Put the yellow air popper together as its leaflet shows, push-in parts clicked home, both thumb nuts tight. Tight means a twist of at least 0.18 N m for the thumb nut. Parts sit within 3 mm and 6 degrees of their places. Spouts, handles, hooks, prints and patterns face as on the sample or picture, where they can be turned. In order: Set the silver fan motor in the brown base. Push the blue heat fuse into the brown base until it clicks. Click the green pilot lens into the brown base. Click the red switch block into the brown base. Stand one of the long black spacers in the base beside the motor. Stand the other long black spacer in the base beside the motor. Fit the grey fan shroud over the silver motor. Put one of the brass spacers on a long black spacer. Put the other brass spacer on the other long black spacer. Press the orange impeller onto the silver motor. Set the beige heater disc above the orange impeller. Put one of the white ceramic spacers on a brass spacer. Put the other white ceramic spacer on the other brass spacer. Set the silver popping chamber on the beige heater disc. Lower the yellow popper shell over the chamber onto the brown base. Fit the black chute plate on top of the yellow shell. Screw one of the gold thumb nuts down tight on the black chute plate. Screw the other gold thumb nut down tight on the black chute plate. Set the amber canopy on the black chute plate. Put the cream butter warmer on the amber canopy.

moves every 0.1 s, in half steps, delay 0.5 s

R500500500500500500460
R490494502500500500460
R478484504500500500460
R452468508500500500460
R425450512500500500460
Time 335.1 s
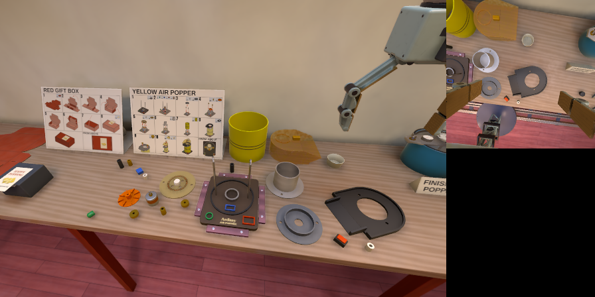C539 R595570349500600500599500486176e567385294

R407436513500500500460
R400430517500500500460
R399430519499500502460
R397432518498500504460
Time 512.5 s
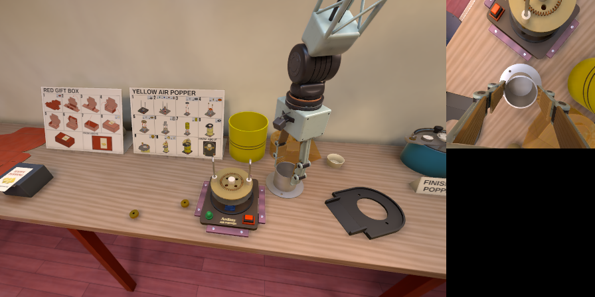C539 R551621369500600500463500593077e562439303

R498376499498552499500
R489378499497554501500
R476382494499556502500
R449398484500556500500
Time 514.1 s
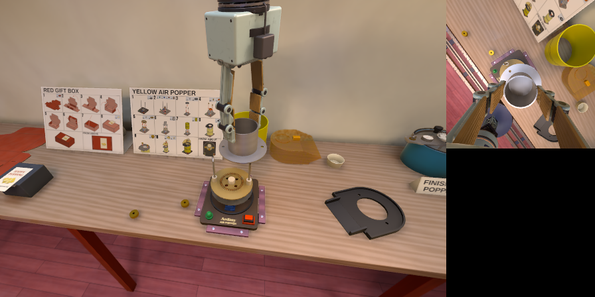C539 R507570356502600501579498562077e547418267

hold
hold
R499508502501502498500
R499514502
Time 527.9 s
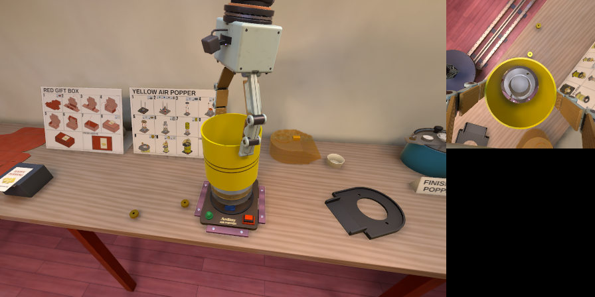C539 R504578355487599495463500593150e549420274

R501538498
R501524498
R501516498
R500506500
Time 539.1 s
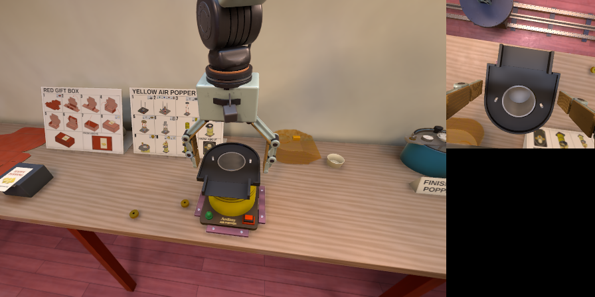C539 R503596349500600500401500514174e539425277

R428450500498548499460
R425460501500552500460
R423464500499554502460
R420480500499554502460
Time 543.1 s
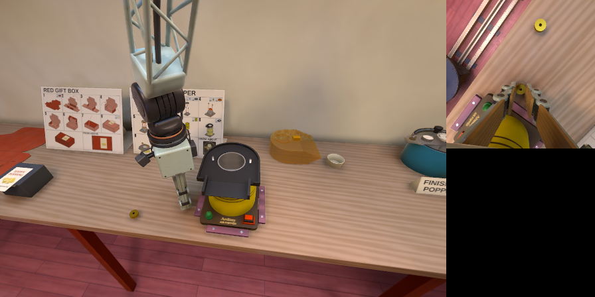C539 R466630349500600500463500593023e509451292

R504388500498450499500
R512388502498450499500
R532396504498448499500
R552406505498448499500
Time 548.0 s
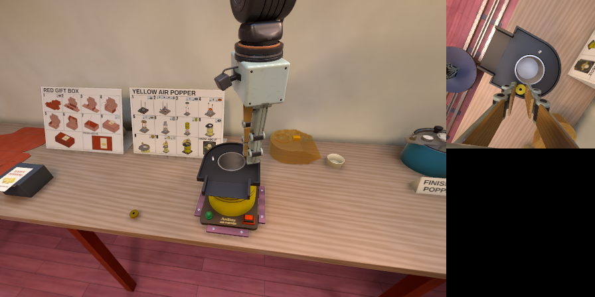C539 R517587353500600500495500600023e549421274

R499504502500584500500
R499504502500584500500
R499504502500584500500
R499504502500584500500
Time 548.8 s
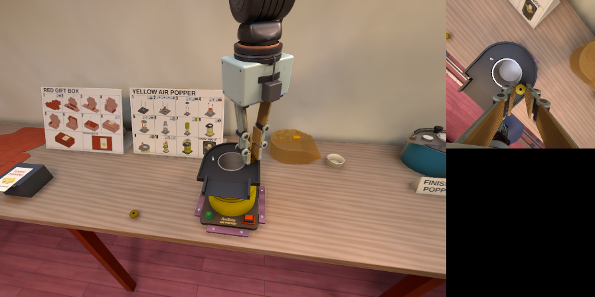C539 R517588353501600500596499528023e549421274

R501502503502584501500
R499502502500584500500
R501502503500584500500
R501502503502586501500
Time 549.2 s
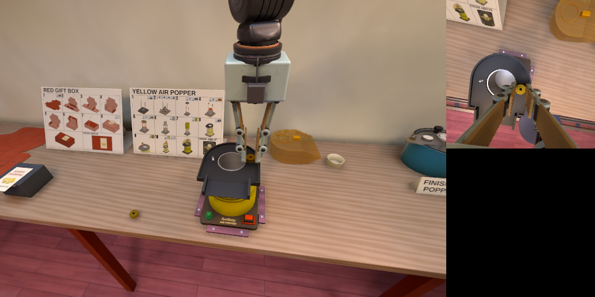C539 R517588353500600500595499467023e549421274

R501502503502586501500
R501502503500584500500
R501502503500584500500
R502502501500584500500
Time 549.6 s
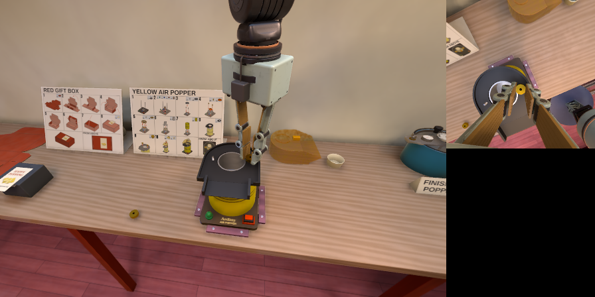C539 R517588353500600500564499423023e549421274

R502502501500584500500
R502502501500584500500
R502502501500584500500
R500502500501584498500
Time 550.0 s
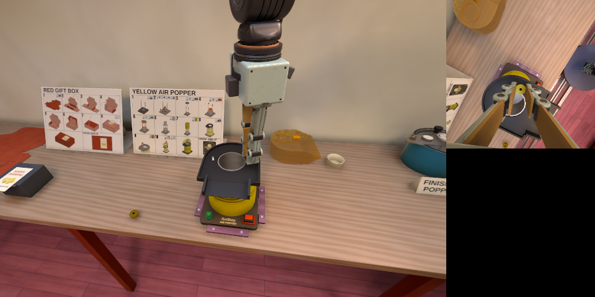C539 R517588353500600499499499400023e549421275

R500502500501584498500
R500502500500564500500
R502502501500532500500
hold
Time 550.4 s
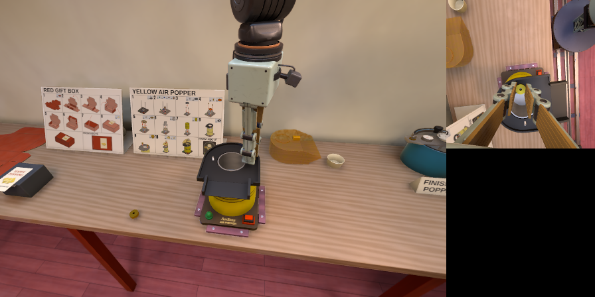C539 R517588353500600500441499420023e549421275

R500502500
hold
R500502500500500500510
hold
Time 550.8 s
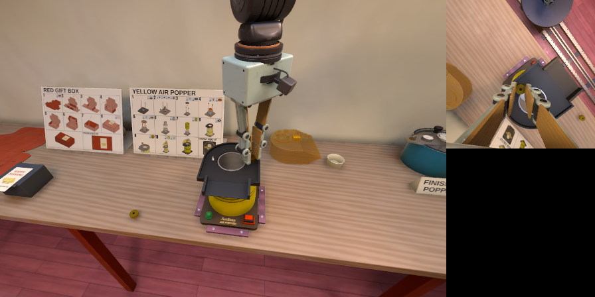C539 R517588353500600500415500447023e549421274

hold
hold
hold
R500500500
R500500500500480500500
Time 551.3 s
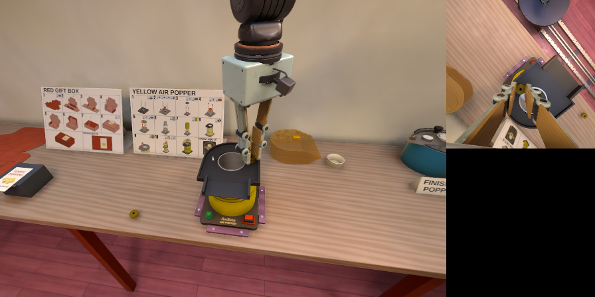C539 R517588353500600500415500447026e549421275

R500500500500448500500
R500500500500426500500
R500500500500420500500
R500500500500420500500
R500500500500418500500
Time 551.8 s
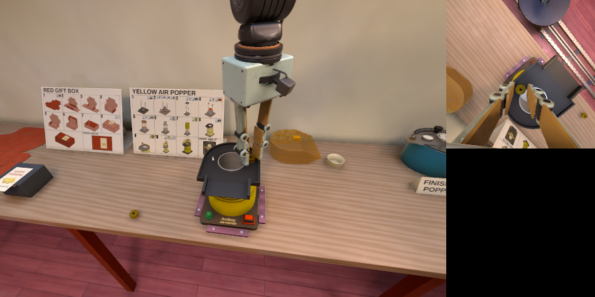C539 R517588353500600500416500446033e549421275

R500500500500418500500
R500500500500420500500
R500500500500420500500
R500500500500418500500
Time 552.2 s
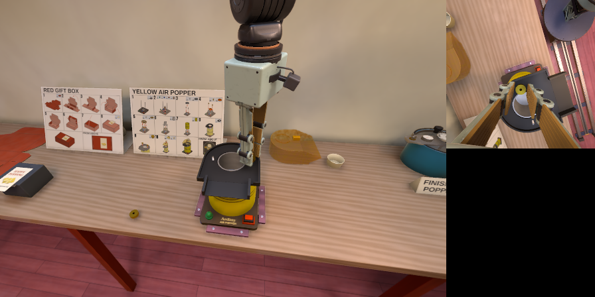C539 R517588353500600500462500407033e549421275

R500500500500418500500
R500500500500420500500
R500500500500420500500
R500500500500420500500
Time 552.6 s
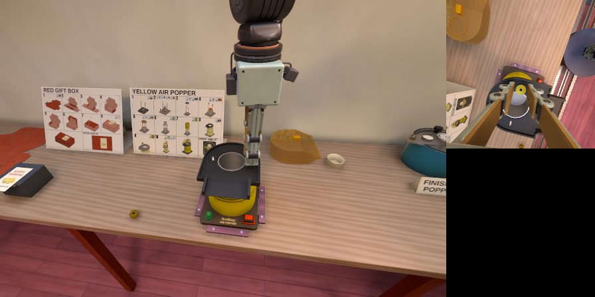C539 R517588353500600500515500401033e549421275

R500500500500420500500
R500500500500418500500
R500500500500418500500
R500500500500420500500
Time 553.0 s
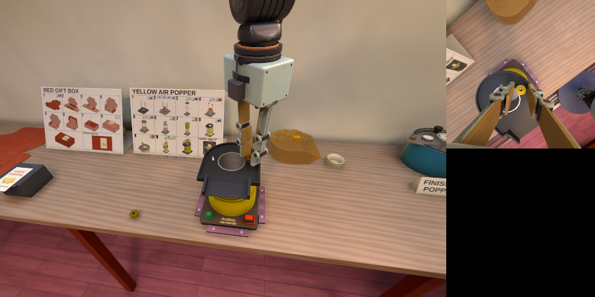C539 R517588353500600500569500427033e549421274

R500500500500420500500
R500500500500420500500
R500500500500418500500
R500500500500418500500
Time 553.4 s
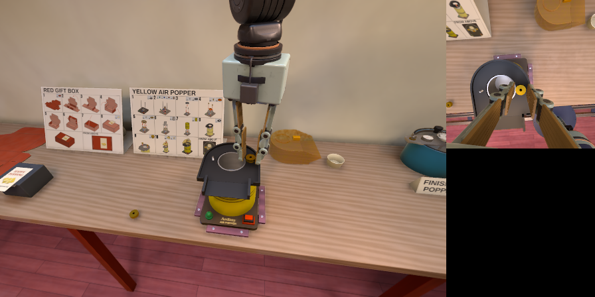C539 R517588353500600500599500487033e549421274

R500500500500420500500
R500500500500420500500
R500500500500420500500
R500500500500418500500
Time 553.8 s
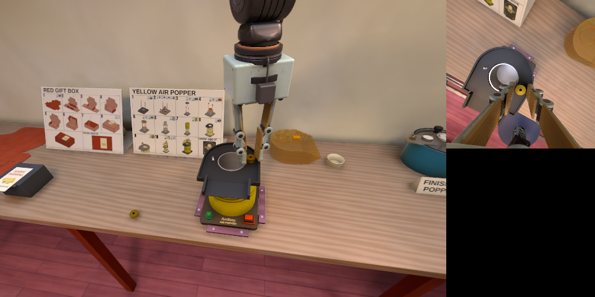C539 R517588353500600500589500546033e549421274

R500502500500418500500
R500502500500420500500
R500500500500420500500
R500498500500420500500
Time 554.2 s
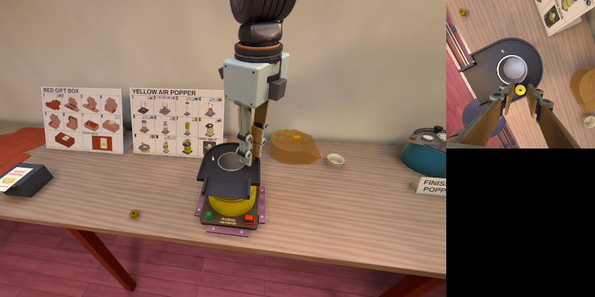C539 R517588353500600500553500585033e549421274

R500500500500420500500
R500500500500418500500
R500500500500418500500
R500500500500420500500
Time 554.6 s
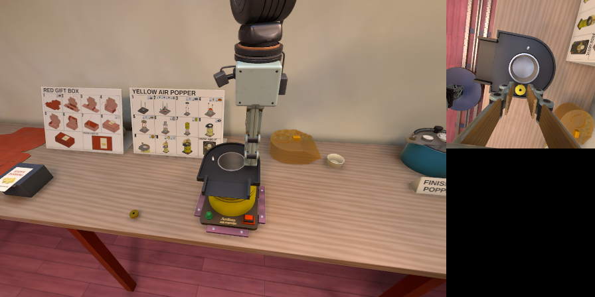C539 R517588353500600500495500600033e549421275

R500500500500420500500
R500500500502418501500
R500500500502418501500
R500500500500420500500
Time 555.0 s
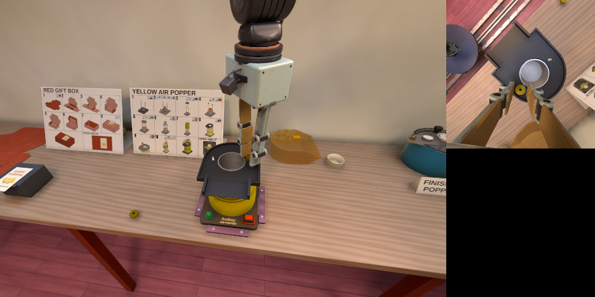C539 R517588353500600500439500579033e549421275

R500500500500420500500
R500500500500438500500
R500500500500470500500
hold
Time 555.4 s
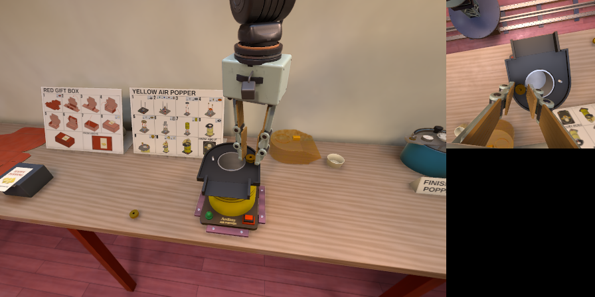C539 R517588353500600500402500522033e549421274

hold
R500500500500500500467
hold
hold
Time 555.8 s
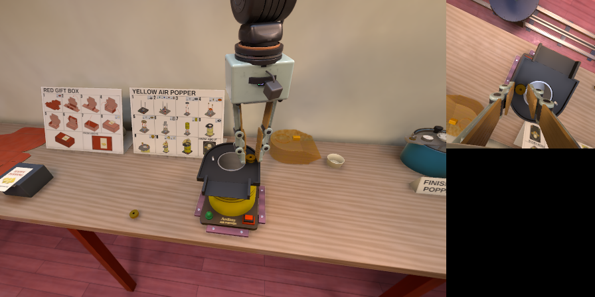C539 R517588353500600500402500479033e549421274

hold
hold
hold
hold
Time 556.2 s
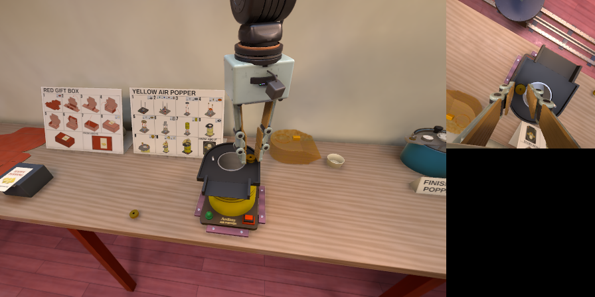C539 R517588353500600500402500478025e549421274

hold
R500500500500534500500
R500500500500568500500
R500500500500582500500
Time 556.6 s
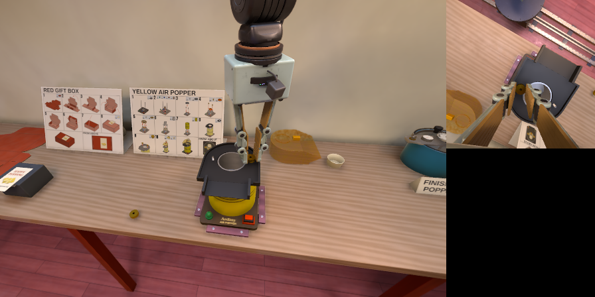C539 R517588353500600500402500479024e549421274

R500500500500582500500
R500500500500580500500
R500500500500562500500
R500500500500540500500
R500500500500530500500
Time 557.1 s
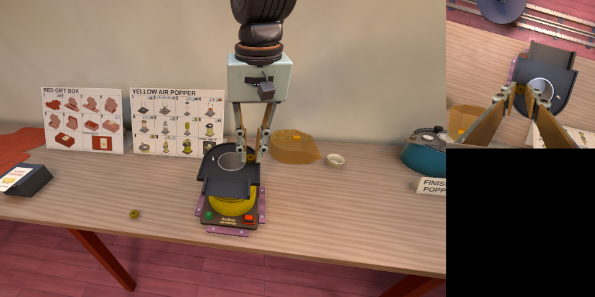C539 R517588353500600500402500518024e549421274

R500500500500528500500
R500500500500526500500
R497500501500526500500
R497500501500526500500
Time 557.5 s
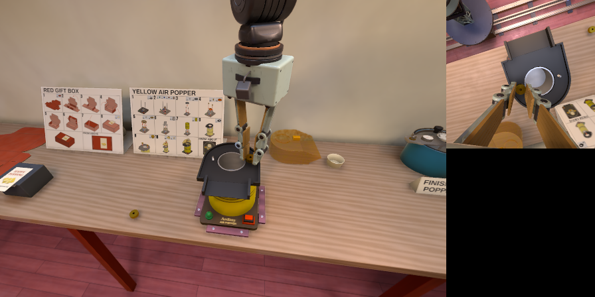C539 R517588353500600500420500560024e549421274

R499500502500530500500
R500500500500550500500
R499500502500570500500
R499500502500580500500
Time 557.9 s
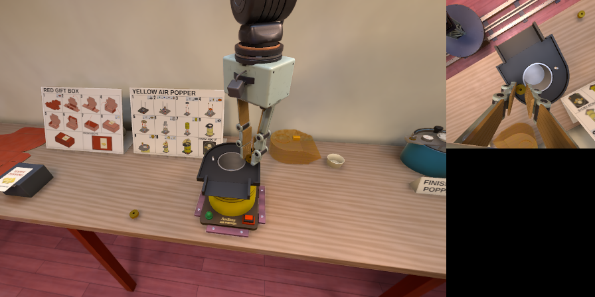C539 R517588353500600500434500576024e549421274

R499500502500580500500
R499500502500580500500
R499500502500562500500
R499500502500542500500
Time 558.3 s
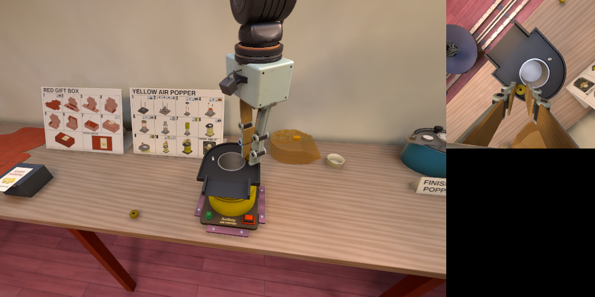C539 R517588353500600500473500596024e549421274

R499500502500530500500
R499500502500528500500
R499500502500526500500
R499500502499526502500
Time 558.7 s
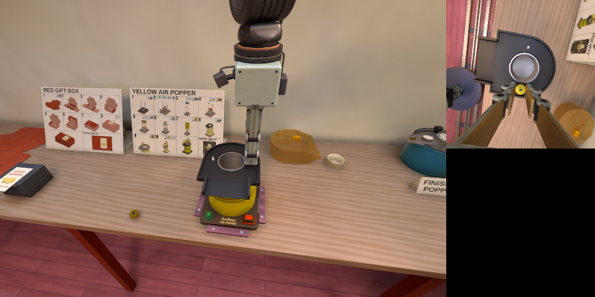C539 R517588353501600500524500597024e549421274

R499500502499526502500
R499500502500532500500
R499500502500552500500
R499500502502570501500
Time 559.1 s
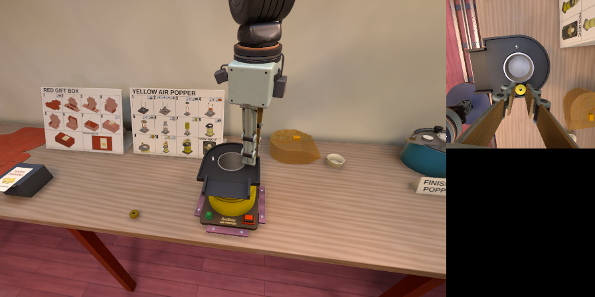C539 R517588353501600500543500590024e548421274

R499500502502580501500
R499500502500580500500
R499500502500580500500
R499500502502582501500
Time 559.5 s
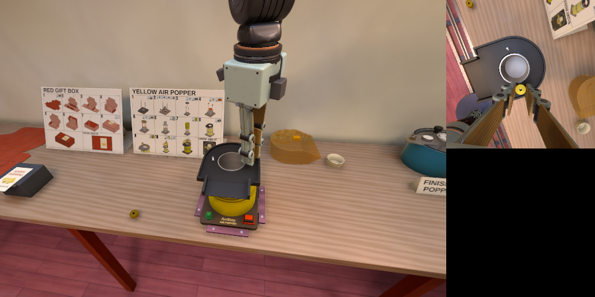C539 R517588353501600500570500571024e548421275

R499500502502582501500
R501500503500580500500
R501498503500580500500
R501498503500582500500
